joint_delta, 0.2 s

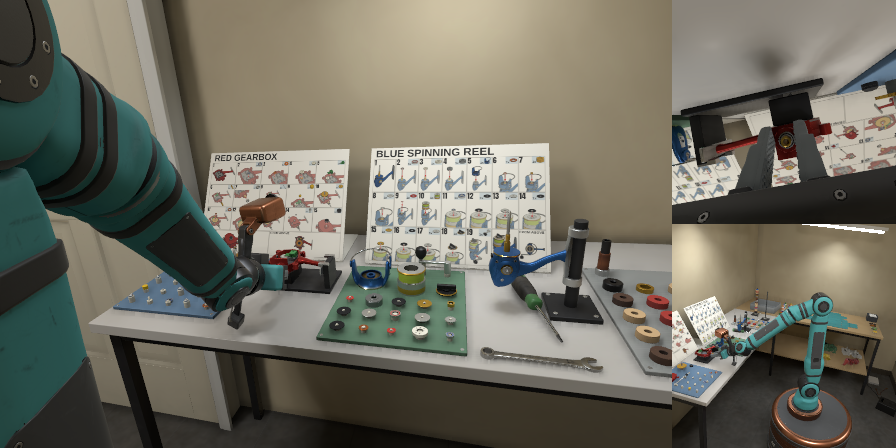R joints -22 -2 134 -130 24 140, 693 178 44, 91 3 -42, -3 100 0, 21. Base. Camera -18 -216 430, 89 31 -33, 31 -95 -7

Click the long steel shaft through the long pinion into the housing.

R500500500504500497509 B500500500
